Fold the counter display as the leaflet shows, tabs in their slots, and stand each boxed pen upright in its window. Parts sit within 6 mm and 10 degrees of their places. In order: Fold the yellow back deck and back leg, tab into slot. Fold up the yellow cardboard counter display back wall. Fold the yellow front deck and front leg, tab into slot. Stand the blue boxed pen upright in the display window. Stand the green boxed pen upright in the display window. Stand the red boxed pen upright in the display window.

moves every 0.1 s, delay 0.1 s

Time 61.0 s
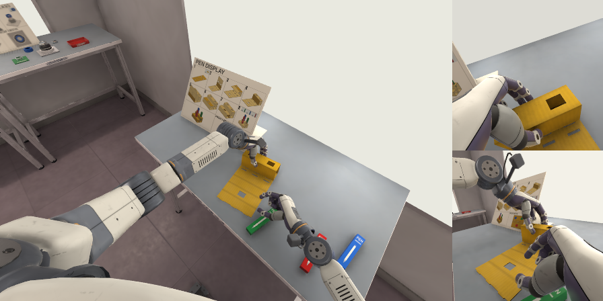C549 R528662332429557542521461589017t515525624i515569625m507544574r490541566l478539560e582632213 L531661380526595483444501417046t515485624i524424625m506424625r490460566l479461560e445612312

Lt500501500i499500500m500502500
Lt500492499i500503499m500503499r500500499l500500499
Lt501484498i499506499m500506498r500500497l500500497
Lt501478496i499510498m500508497
Lm500509497r500500497l501500497
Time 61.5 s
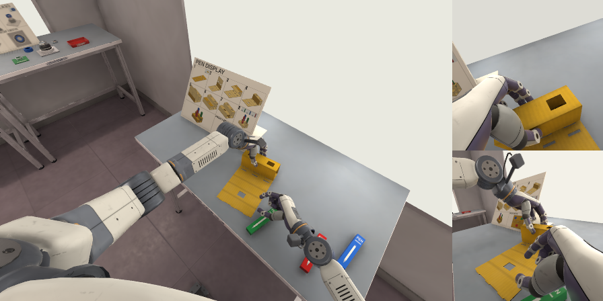C549 R528662332429557542521461589017t515525624i515569625m507544574r490541566l478539560e582632213 L531661380526595483444501417042t515483624i524426625m506427625r490460565l479461559e445612312

Lt501479495i499512498m500511497r500500497l501500498
Ll501500498
Lr500500497l500500498
hold
Lt502479496i499511498r500499497l500500498
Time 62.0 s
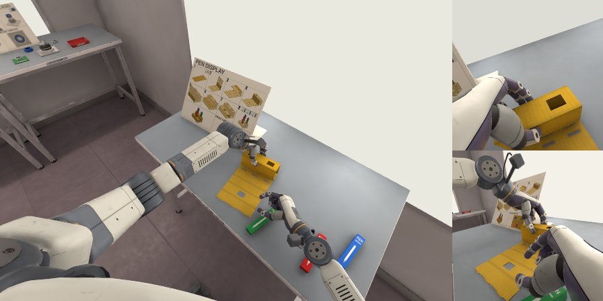C549 R528662332429557542521461589017t515525624i515569625m507544574r490541566l478539560e582632213 L531661380526595483444501417041t515483624i524427625m507427625r490460560l479461555e445612312

hold
Lr500499498l500499498
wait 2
Lr499499499l500499499
L501500502498500501500
L502500503495500503500
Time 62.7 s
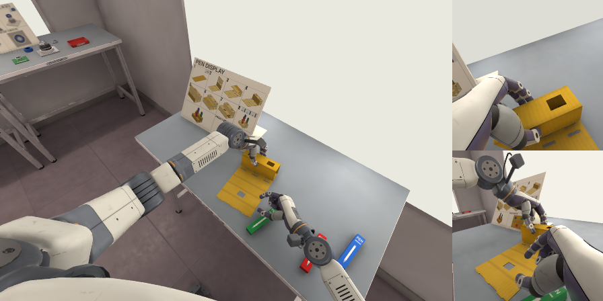C549 R528662332429557542521461589017t515525624i515569625m507544574r490541566l478539560e582632213 L531661380526595483444500417041t515483624i524427625m507427625r490459557l478459552e445612312

L504500506491500506500i499510498m499510497r500498499l500499499
L506499510487500509500
L507499511486500510500
L506500509488500509500
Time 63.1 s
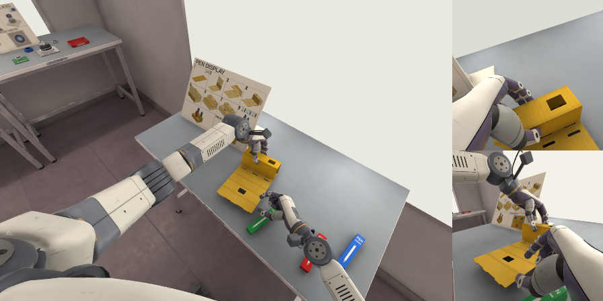C549 R529662332429557542521461589017t515525624i515569625m507544574r490541566l478539560e582632213 L533661383518594470445484418041t515483624i524427625m506427625r490457556l478458551e452607317

L504500505492500506500
hold
L500500500
hold
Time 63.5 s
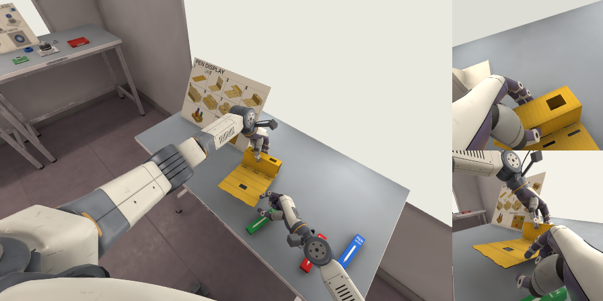C549 R528662332429557542521461589017t515525624i515569625m507544574r490541566l478539560e581632213 L534660384512591460447472420041t515483624i524427625m506427625r490457556l478458551e463598321

hold
hold
R496501502
R491502503
R488502505
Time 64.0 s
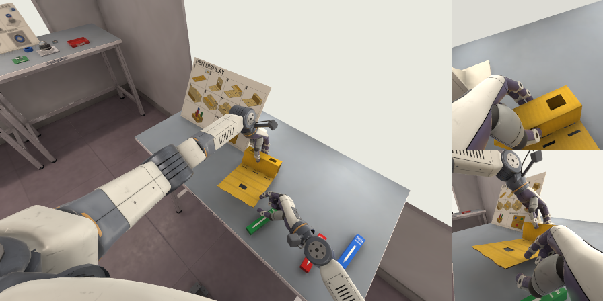C549 R528662332429557542521461589017t515525624i515569625m507544574r490541566l478539560e581632213 L534660384511591461447472420041t515483624i524427625m506427625r490457556l478458551e463598321

R488501507
R490500507
R492500506
R495500503
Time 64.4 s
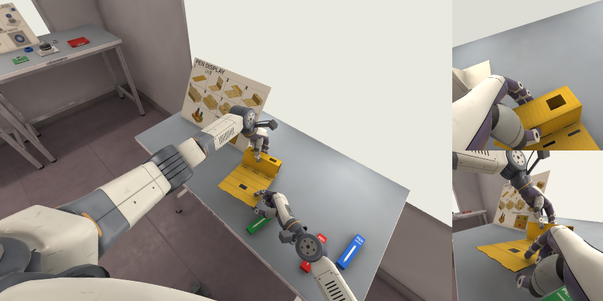C549 R523663334429557542521461589017t515525624i515569625m507544574r490541566l478539560e576634215 L534660384512591461447473420041t515483624i524427625m506427625r490457556l478458551e463598321

hold
hold
R500502500497500500500t500503500i500497500 L498500498504500497500
R500505501495500500500t501506499i501494499r500500499l501500499 L496500495508500495500
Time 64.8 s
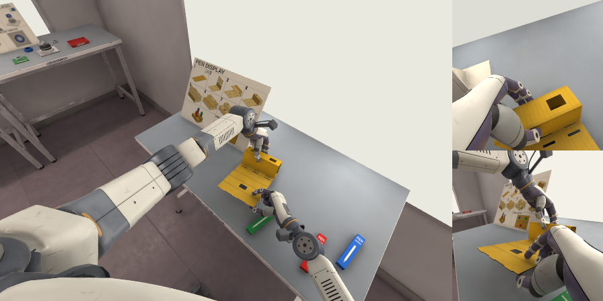C549 R522663335429557542521461589017t515525624i515569625m507544574r490541566l478539560e574634216 L534660384512591461447473420041t515483624i524427625m506427625r490457556l478458551e463598321

R499508501492500500500t500503500i500497500r500499500l501500500 L493502492511500493500
R498510502489500500500t501506498i501493498m500500499r500500499l501500499e480503503 L493502491512500492500
R499511502488501500500t501512497i501488497m500500497r500500497l500500497e486502505 L495504491512500491500
R500510503488501500500t502514496i502487496l500500497e494501508 L496504492510500492500
